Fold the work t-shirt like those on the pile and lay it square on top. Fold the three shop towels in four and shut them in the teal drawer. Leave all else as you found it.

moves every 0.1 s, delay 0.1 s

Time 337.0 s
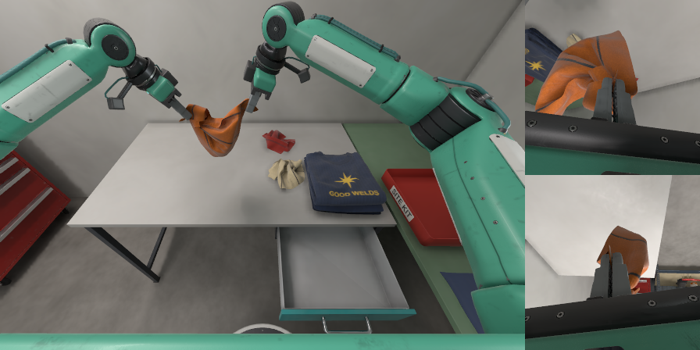C544 R491564385465592519500520402002e587543333 L445568381535588533431501572003e363554303 E500545

R500482499506503490500 L499515499502507498500
R500483499506503489500 L500514499502507498500
R498483498506503489500 L501513499502507497500
R498483499506503490500 L501512498502507497500
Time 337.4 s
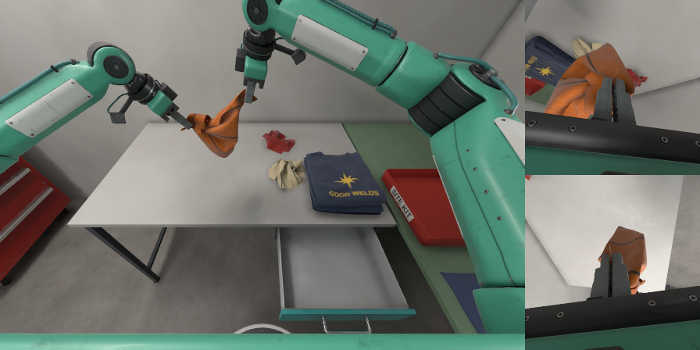C544 R490556386481594528501528404002e581533332 L444576381541585531439500579003e361559300 E500545

R498484498505503491500 L501512498502507498500
R498487498505503492500 L502509499502506498500
R499489499504502494500 L502507499502504498500
R500491499503502495500 L502504499501503499500
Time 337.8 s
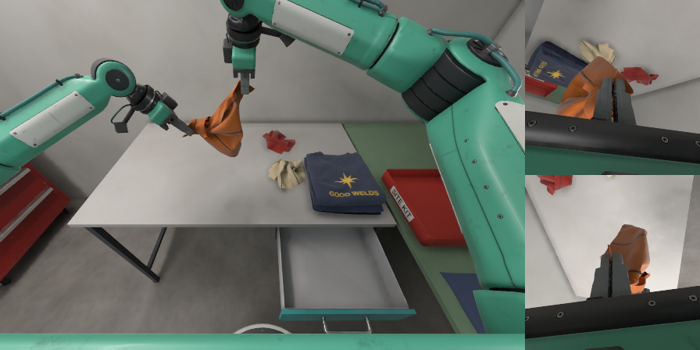C544 R489550385495593535501535406002e574525331 L444581381548583529447500585003e360563298 E500545

hold
L502499499500501500500
R501499499 L501499499
hold
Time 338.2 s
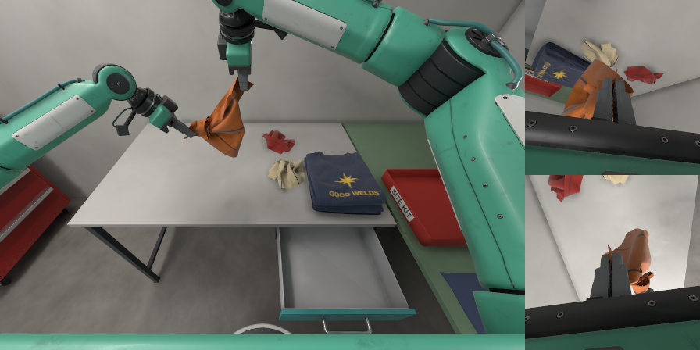C544 R488548385500593538501538407002e571523331 L444582381549582529449500586003e360564298 E500545

hold
hold
hold
hold
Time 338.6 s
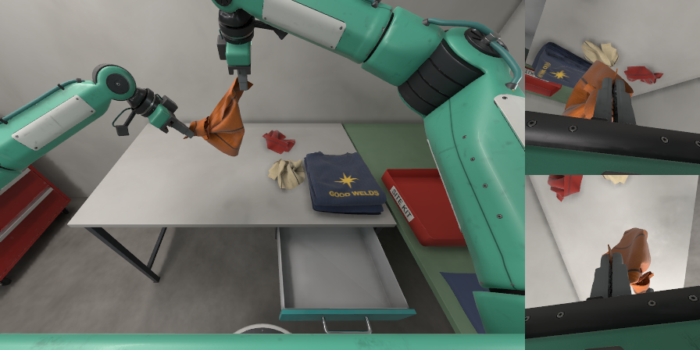C544 R488548385500593538501538407002e571523331 L444583381550582529449500586003e359564297 E500545

hold
hold
hold
hold
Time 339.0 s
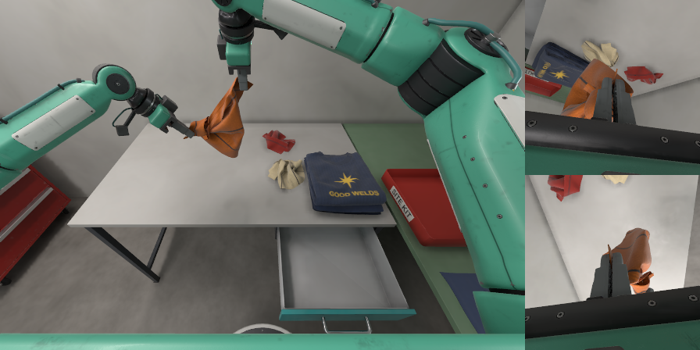C544 R488548385500593537501537407002e571523331 L444583381549582529449500586003e359564297 E500545

hold
L502499499500500500521
hold
hold
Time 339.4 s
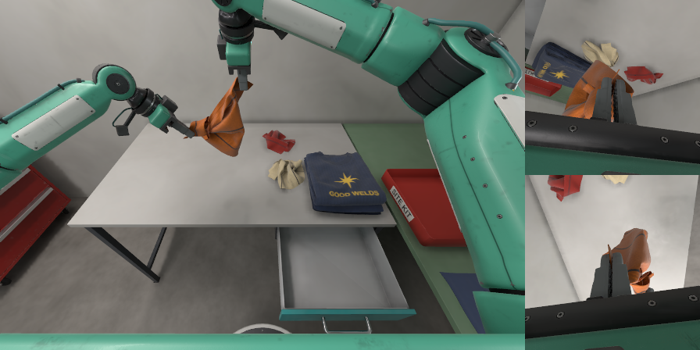C544 R488548385500593537501537407002e571523331 L444583381550582529449500586014e359564298 E500545

hold
L501499498500500500526
hold
hold
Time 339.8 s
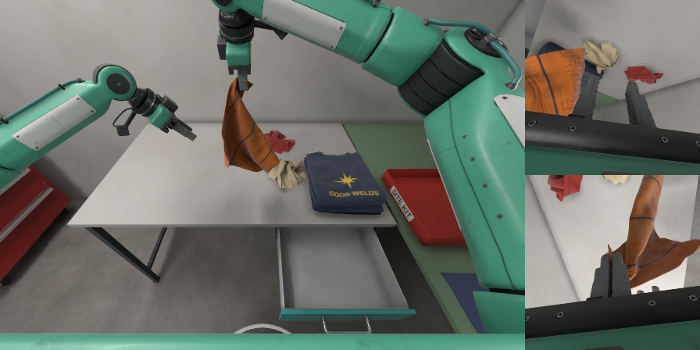C544 R488548385500593537501537407002e571523331 L444583381550582529449501586045e359564298 E500545

hold
hold
L495499497501501499500
L487499496503502497506
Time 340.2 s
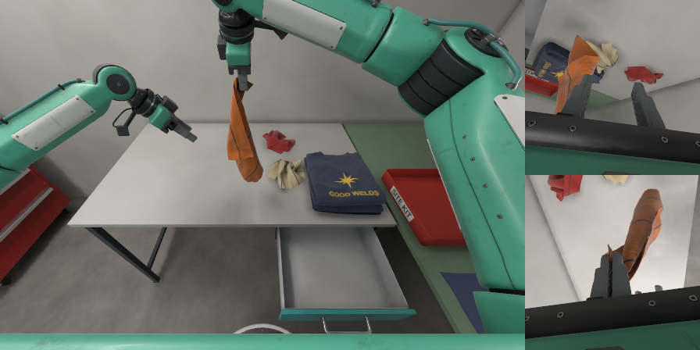C544 R488548385500593537501537407002e571523331 L444583381550582529449501586050e359564297 E500545

L480500494504504494500
L476502492504505493504e485505477
L477503492504505492500
L481505493504505492500
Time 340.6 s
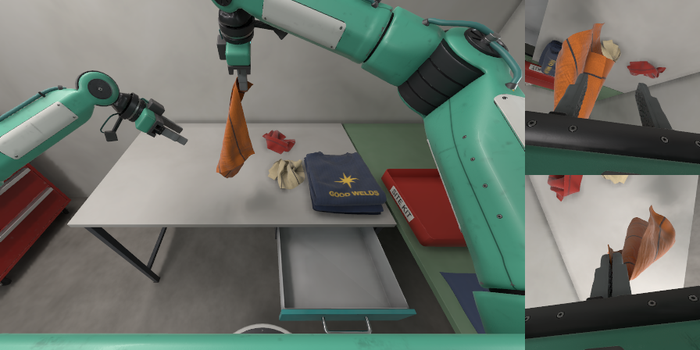C544 R488548385500593537501537407002e571523331 L436583379557577530454500589060e354566289 E500545

L484512493503505493500
L485518493503504495500
L488523494502504496500
L492525494502504496500
